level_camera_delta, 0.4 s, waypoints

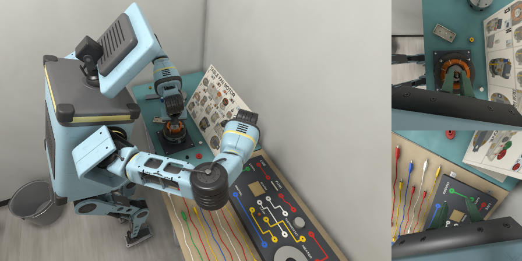R 192 782 558, 0 100 -1, 48 1 88, 42. L -83 807 770, -6 91 40, 99 0 14, 15. Base. Camera 1794, 2 75 66, 100 -3 0

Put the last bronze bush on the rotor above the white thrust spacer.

L500514500500500500485 B500500500
